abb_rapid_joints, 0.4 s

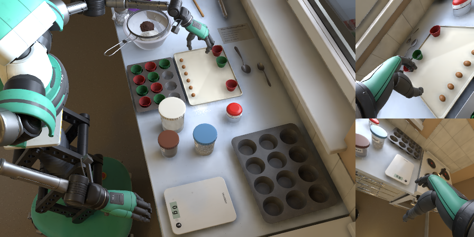R joints 27 146 -54 136 -44 13 163, 297 -435 193, 0 0 -100, 100 0 0, 96, tips 15 -12 123, 21 106 124, 4 106 125, -13 107 122, -28 104 102. L joints 54 50 -51 73 67 -54 -2, 611 330 59, -1 -1 -100, -96 27 1, 58, tips 15 -10 124, 24 -83 125, 6 -83 125, -10 -40 65, -22 -39 59. Torso joints 351. Base. Camera 421 -931 1338, 4 58 -82, 99 -10 -2
T_ROB_R: MoveAbsJ [27.3,146.4,-54.1,136.4,-44.2,12.8,163.1], vmax, fine, tool0;
T_ROB_R: g_MoveTo 96.0;
T_ROB_R: Set_thumb [14.9,-12.0,123.1];
T_ROB_R: Set_index [21.1,105.7,124.2];
T_ROB_R: Set_middle [4.0,106.3,125.3];
T_ROB_R: Set_ring [-12.5,106.7,121.6];
T_ROB_R: Set_little [-28.2,104.4,102.2];
T_ROB_L: MoveAbsJ [54.3,50.1,-51.3,72.8,67.3,-54.1,-1.6], vmax, fine, tool0;
T_ROB_L: g_MoveTo 57.8;
T_ROB_L: Set_thumb [15.0,-10.3,124.3];
T_ROB_L: Set_index [23.6,-82.8,125.2];
T_ROB_L: Set_middle [6.3,-83.4,125.2];
T_ROB_L: Set_ring [-9.8,-39.9,65.5];
T_ROB_L: Set_little [-21.6,-39.3,59.2];
Set_torso [351.3];
Set_base [0.0,0.0,0.0];

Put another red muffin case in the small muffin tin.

T_ROB_R: MoveAbsJ [27.6,146.4,-54.3,136.4,-44.2,13.0,163.0], vmax, fine, tool0;
T_ROB_L: MoveAbsJ [65.9,34.3,-54.0,44.0,60.8,-51.2,0.3], vmax, fine, tool0;
T_ROB_L: g_MoveTo 58.1;
T_ROB_L: Set_thumb [15.1,-10.1,124.3];
T_ROB_L: Set_index [23.6,-82.9,125.2];
T_ROB_L: Set_middle [6.2,-83.5,125.2];
T_ROB_L: Set_ring [-9.8,-39.9,65.6];
T_ROB_L: Set_little [-20.9,-39.3,58.6];
Set_base [0.0,-0.1,0.0];
